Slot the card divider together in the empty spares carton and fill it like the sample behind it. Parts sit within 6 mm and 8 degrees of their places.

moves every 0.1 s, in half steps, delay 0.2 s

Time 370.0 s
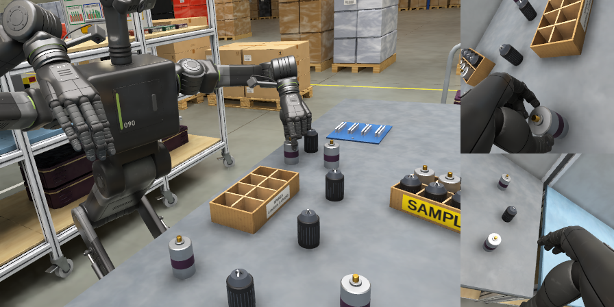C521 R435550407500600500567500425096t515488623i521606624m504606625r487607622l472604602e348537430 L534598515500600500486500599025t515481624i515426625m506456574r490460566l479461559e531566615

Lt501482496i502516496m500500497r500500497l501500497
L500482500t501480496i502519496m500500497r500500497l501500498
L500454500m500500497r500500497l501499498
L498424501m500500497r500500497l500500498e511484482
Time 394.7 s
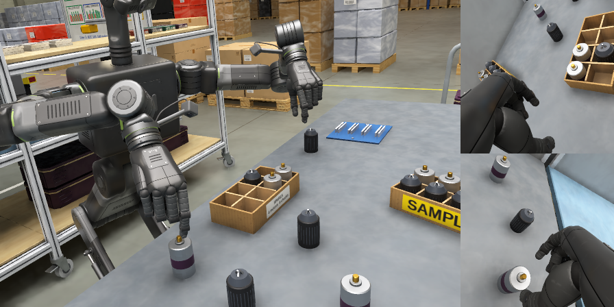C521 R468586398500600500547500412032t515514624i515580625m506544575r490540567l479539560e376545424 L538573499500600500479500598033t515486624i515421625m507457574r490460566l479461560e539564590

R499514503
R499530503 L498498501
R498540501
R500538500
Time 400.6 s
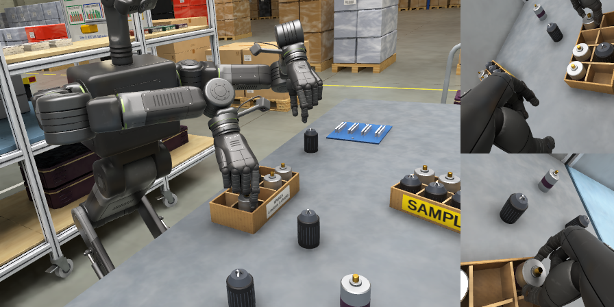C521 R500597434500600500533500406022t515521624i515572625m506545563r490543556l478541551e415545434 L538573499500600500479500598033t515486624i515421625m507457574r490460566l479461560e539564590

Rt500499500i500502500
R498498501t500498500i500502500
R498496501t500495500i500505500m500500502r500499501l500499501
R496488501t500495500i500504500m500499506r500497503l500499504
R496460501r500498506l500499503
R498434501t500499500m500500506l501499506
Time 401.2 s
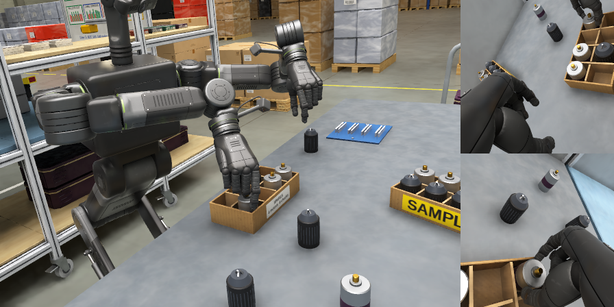C521 R500596434500600500533500406029t515516624i515577625m506545564r490542557l478541552e415545434 L538573499500600500479500598033t515486624i515421625m507457574r490460566l479461560e539564590

R498422501m500500506r500500503
R496426501r500500502l501499504
R496452501m500500503r500500502l500500502
Rr500500502l500500501
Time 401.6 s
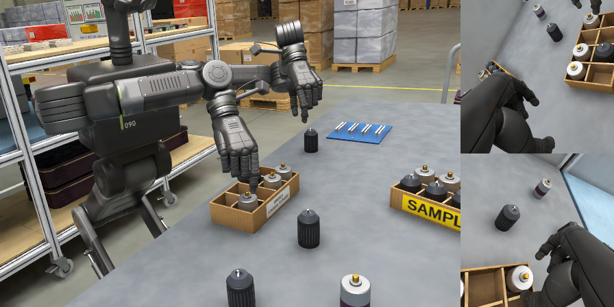C521 R500585434500600500533500406032t515514624i515579625m506544571r490540562l479539558e415539435 L538573499500600500479500598033t515486624i515421625m507457574r490460566l479461560e539564590

Rr500500502
Rr500500502
R497498499
hold
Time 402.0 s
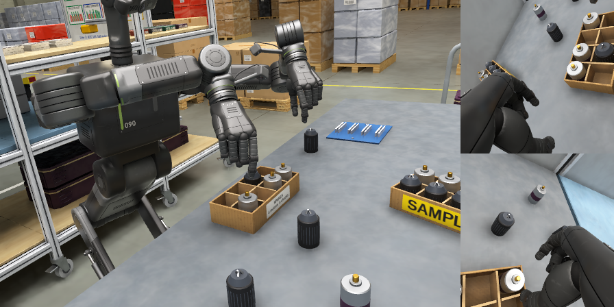C521 R500579434500600500533500406032t515514624i515579625m506544574r490540565l479539559e414537436 L539573499500600500479500598033t515486624i515421625m507457574r490460566l479461560e539564590

B501497503
B503490511
B507479523
B512468535
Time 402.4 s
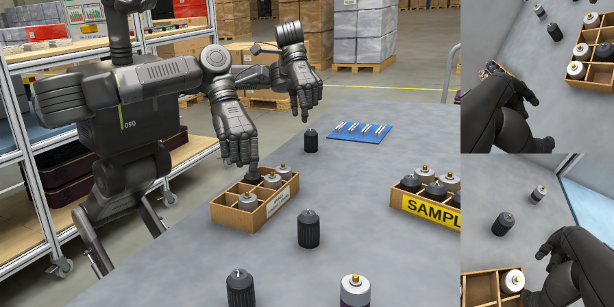C521 R500579434500600500534500406032t515514624i515579625m506544574r490540566l479539559e415537436 L539573500500600500478500598033t515486624i515421625m507457574r490460566l479461560e539564590

B516458545
B519451553
B521446559
B523442564
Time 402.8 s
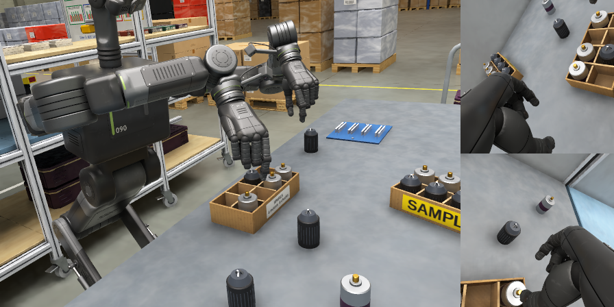C521 R506579430500600500547500411032t515514624i515579625m506544574r490540566l479539559e422537419 L535573500500600500465500594033t515486624i515421625m507457574r490460566l479461560e524564589

B524441566
B524441565
L498498498 B522444561
B520448557
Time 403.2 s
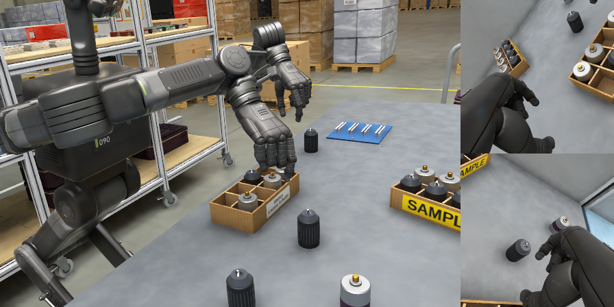C521 R517579426500600500563500422032t515514624i515579625m506544574r490540566l479539559e436537400 L532573501500600500447500585033t515486624i515421625m507457574r490460566l479461560e502564587

B517455549
B514463541
B510473530
B506483518
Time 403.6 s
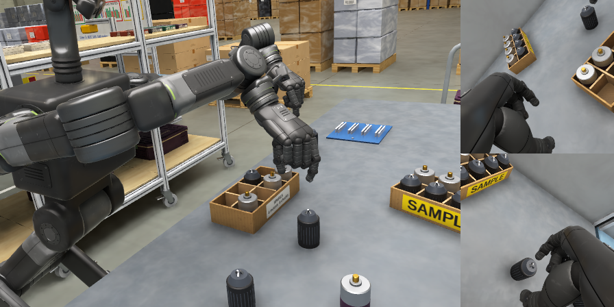C521 R525579424500600500574500432032t515514624i515579625m506544574r490540566l479539559e447537388 L529573500500600500436500577033t515486624i515421625m507457574r490460566l479461560e489564582

B502494507
hold
hold
hold
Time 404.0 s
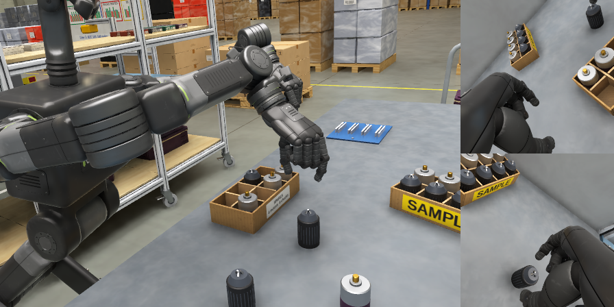C521 R528579424500600500577500436032t515514624i515579625m506544574r490540566l479539559e453537383 L528573500500600500432500574033t515486624i515421625m507457574r490460566l479461560e482564579

hold
hold
hold
hold
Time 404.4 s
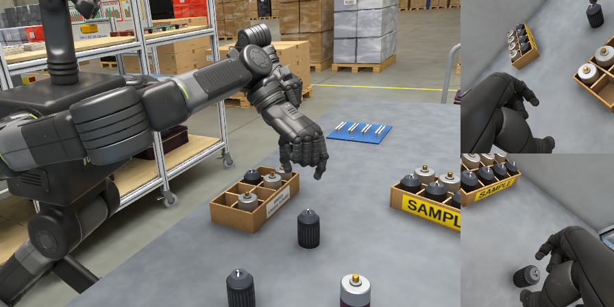C521 R528579425500600500577500436032t515514624i515579625m506544574r490540566l479539559e453537383 L528573501500600500432500574033t515486624i515421625m507457574r490460566l479461560e482564579

hold
hold
E497500
E479500
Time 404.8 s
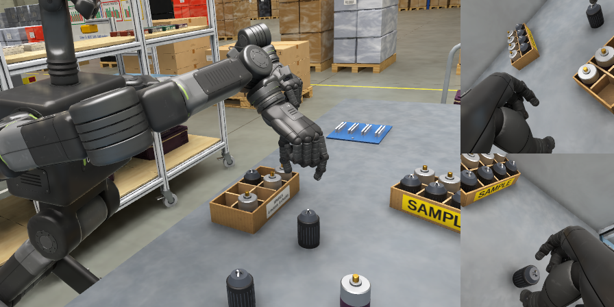C521 R528579425500600500577500436032t515514624i515579625m506544574r490540566l479539559e453537383 L528573501500600500432500574033t515486624i515421625m507457574r490460566l479461560e482564579

E450500
E422500
E411500
E424500
